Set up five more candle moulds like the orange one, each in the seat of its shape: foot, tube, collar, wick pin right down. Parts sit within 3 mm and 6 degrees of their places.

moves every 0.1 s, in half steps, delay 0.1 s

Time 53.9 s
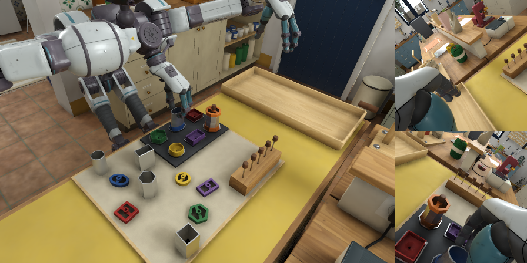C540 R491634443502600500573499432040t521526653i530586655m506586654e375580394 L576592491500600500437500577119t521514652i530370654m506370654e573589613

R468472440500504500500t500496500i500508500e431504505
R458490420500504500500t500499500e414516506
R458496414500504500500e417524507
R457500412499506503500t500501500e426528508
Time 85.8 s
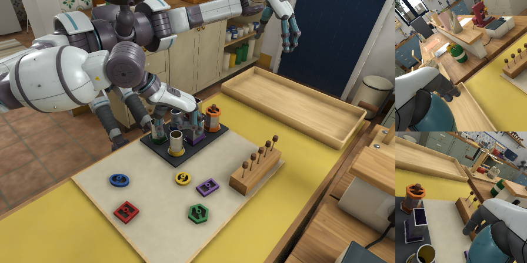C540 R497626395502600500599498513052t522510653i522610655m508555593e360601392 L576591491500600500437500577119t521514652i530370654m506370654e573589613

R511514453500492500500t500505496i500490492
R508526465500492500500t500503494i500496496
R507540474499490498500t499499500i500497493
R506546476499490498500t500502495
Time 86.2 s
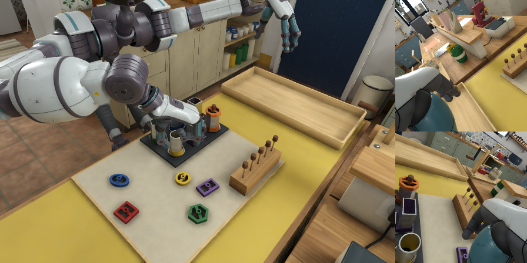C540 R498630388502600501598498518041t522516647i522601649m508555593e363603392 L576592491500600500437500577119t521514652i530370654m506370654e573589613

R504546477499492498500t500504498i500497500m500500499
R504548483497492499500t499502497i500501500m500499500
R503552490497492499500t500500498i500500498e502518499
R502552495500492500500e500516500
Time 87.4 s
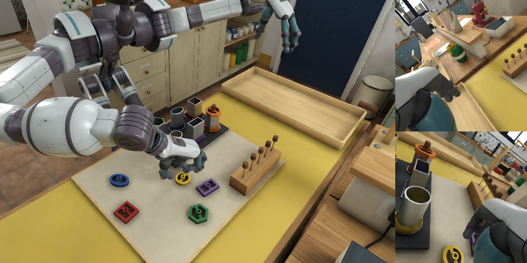C540 R500654382504600500595496532038t522518643i522599644m508555593e364613391 L576592491500600500437500577119t521514652i530370654m506370654e573589613

R500522500t501501499i501499499
R500542500t502504493i502495493
R500550500t502505492i502495492
R499538498t501504492i501496493
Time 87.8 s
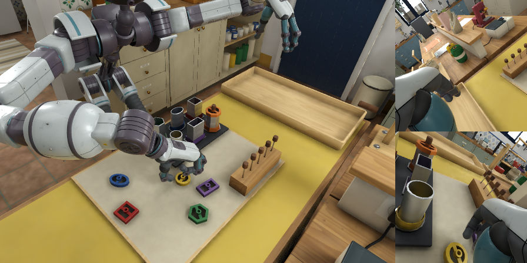C540 R500659382504600500595496532033t523521639i524595640m508555593e364616391 L576592491500600500437500577119t521514652i530370654m506370654e573589613

R500522500t501504496i501496497e498502501
Rt500504499i500495499
Rt500503500
Rt500499502i500499500
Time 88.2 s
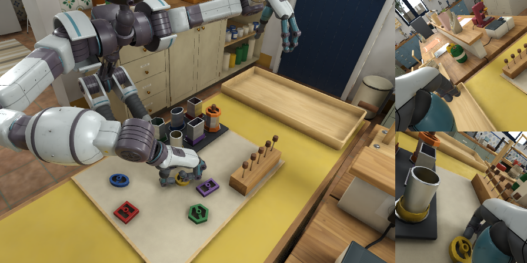C540 R499663382504600500595496532027t524525633i525590635m508555593e363617392 L576591491500600500437500577119t521514652i530370654m506370654e573588613

Rt500501501i500498499m500500498
Rt500504500i501495498m500499496
R500496500t500505500
R500486500t500506499i501493499m500500496
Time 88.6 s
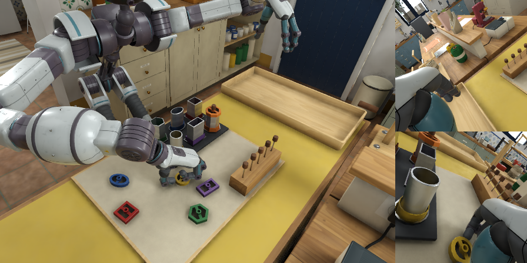C540 R499663382504600500595497532026t524525634i525589635m508554590e364616392 L576591491500600500437500577119t521514652i530370654m506370654e573588613

R500466500t501507497m500500496
R499446503500504500500t501508497m500500496
R498426512500510500500m500500496
R495414521500516500500i501493498m501500496e486458501
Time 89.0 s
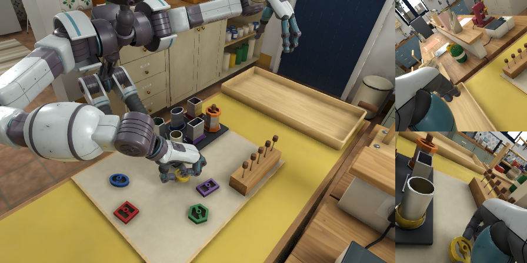C540 R499655383504600500595497530024t525526633i525589636m508554585e363613391 L576592491500600500437500577119t521514652i530370654m506370654e573588613

R489416539500518500500e482456503
R485430555500518500500t500506498m500500496e476464505
R482456574500518500500e471470507
R478480586500518500500
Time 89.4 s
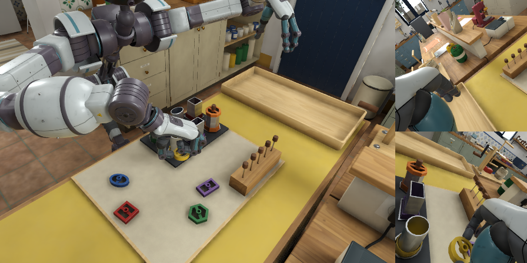C540 R497639392504600499598496518024t525527633i525589636m509554581e358605392 L576591491500600500437500577119t521514652i530370654m506370654e573588613

R479496583502516499500m500502498
R482500569502514499500
R490500545502510499500
R493500526
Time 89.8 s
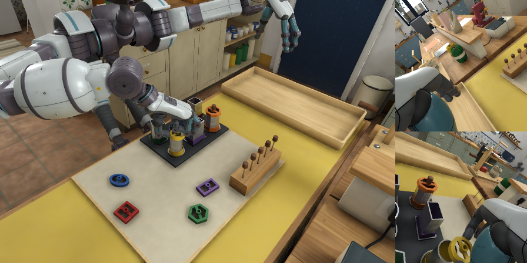C540 R493638408504600499600496506025t525527633i525589636m509556578e353604394 L576592491500600500437500577119t521514652i530370654m506370654e573588613

R498500512501502502500
R499502503501500502500
hold
hold
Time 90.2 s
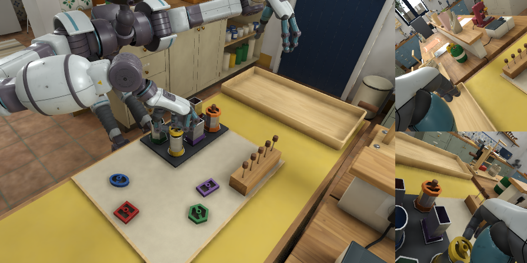C540 R492638410504600499600496505025t525527633i525589636m509556578e353604394 L576592491500600500437500577119t521514652i530370654m506370654e573588613

R499506498502502499500
R499514496504502499500
R499518498504502499500
R501516497
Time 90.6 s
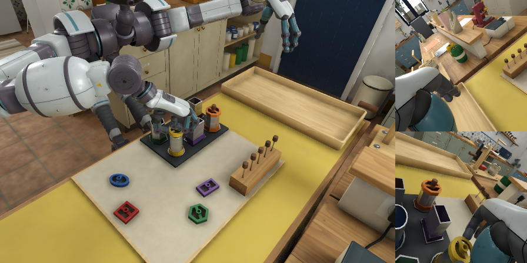C540 R492640410504600501600496504025t525527633i525589636m509556578e352605394 L576592491500600500437500577119t521514652i530370654m506370654e573588613

R502514499
R500512500e498498501
R501516502
R500518500
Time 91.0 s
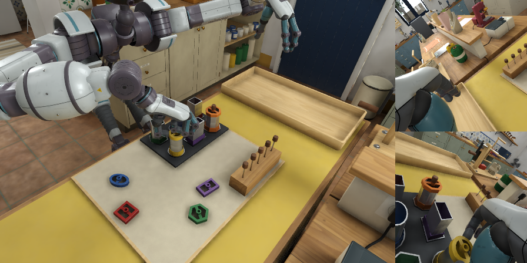C540 R492642410505600501600495504025t525527633i525589635m509556578e352605394 L576592491500600500437500577119t521514652i530370654m506370654e573589613

R500516500500500500500
hold
hold
R500506500t500502500i501496499
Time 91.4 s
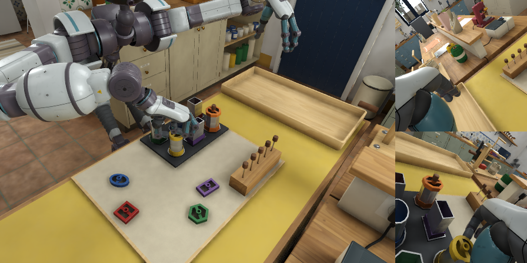C540 R492643410505600501600495504025t525527632i525589635m509556578e352606394 L576591491500600500437500577119t521514652i530370654m506370654e573588613

R500502500t500499500i500499500
Ri500501500
R500500500t500499500
R500498500t500499500
R500494500t500498500i500501500
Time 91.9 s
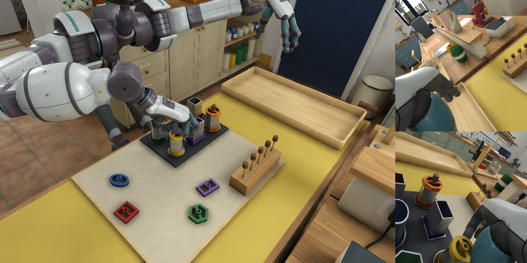C540 R492643410505600501600495504027t525526632i525591636m509556578e352606394 L576592491500600500437500577119t521514652i530370654m506370654e573589613

R500476500t500495506i499505504m500500501
R501454497t497490513i497508510m500499506
R506430487500502500500t495493514i497509513m500498509e513468499
R510424470500504500500i498505508m500498509
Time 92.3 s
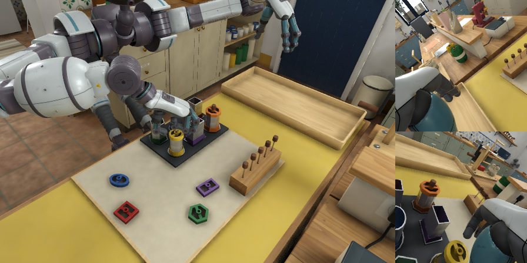C540 R493634408505600501600495503040t522517644i522600646m509555584e353602394 L576591491500600500437500577119t521514652i530370654m506370654e573588613

R520444441500506500500t498500502m500500507
R527478414498506501500t499501500i500499500m500500505
R533496399498506501500t500500499m500500504e534498493
R533500399498506501500t502498500e538494494
